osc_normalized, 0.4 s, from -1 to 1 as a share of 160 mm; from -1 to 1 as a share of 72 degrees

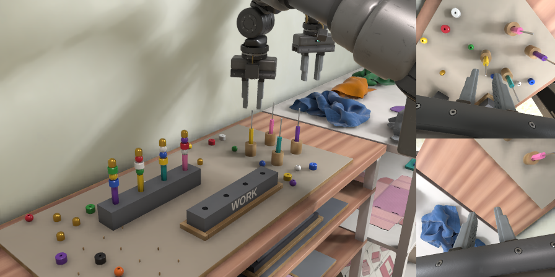R 519 -239 188, 0 0 -100, 58 81 0, 30. L 553 3 157, 0 0 -100, -88 -48 0, 24. Base. Camera -70 906 521, 60 -70 -39, -76 -65 0

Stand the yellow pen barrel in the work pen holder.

[0.000, 0.000, 0.000, 0.000, 0.000, 0.000, 0.46, -0.009, 0.009, -0.335, -0.004, 0.005, 0.007, 0.56, 0.000, 0.000, 0.000]
